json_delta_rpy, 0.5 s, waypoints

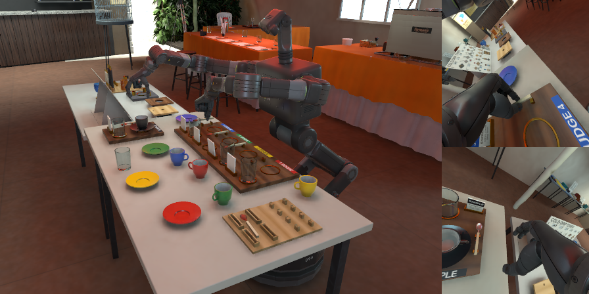R 620 -418 153, 0 0 -100, 88 -48 0, 72, tips 15 3 124, 24 90 125, 6 90 125, -10 40 66, -21 39 59. L 351 -205 62, 2 -4 -100, -4 100 -4, 0, tips 15 -36 125, 16 -54 126, 6 -44 66, -10 -41 59, -21 -40 54. Base. Camera 1048 1266 622, -43 -81 -40, -89 46 1

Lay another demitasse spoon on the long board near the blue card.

{"right": {"position": {"x": 0.0, "y": 0.2, "z": 0.1}, "rotation": {"roll": -0.1, "pitch": 0.0, "yaw": 0.0}, "thumb": {"thumb_x": 0.1, "thumb_y": 0.1, "thumb_z": 0.0}, "index": {"index_x": 0.0, "index_y": 0.2, "index_z": 0.0}, "middle": {"middle_x": -0.1, "middle_y": -0.6, "middle_z": 0.0}, "ring": {"ring_x": 0.0, "ring_y": 0.7, "ring_z": 0.1}, "little": {"little_x": 0.9, "little_y": -0.3, "little_z": -0.3}}, "left": {"position": {"x": 1.2, "y": 0.1, "z": -7.1}, "rotation": {"roll": -0.2, "pitch": -0.2, "yaw": 0.1}, "thumb": {"thumb_x": 0.9, "thumb_y": -9.2, "thumb_z": -2.1}, "index": {"index_x": 0.9, "index_y": 7.4, "index_z": -1.8}, "middle": {"middle_x": 0.0, "middle_y": -0.1, "middle_z": 0.0}, "ring": {"ring_x": -0.2, "ring_y": -0.3, "ring_z": -0.3}, "little": {"little_x": 0.5, "little_y": 0.1, "little_z": -0.1}}, "base": {"forward": 0.0, "left": 0.1, "turn_left": 0.0}}
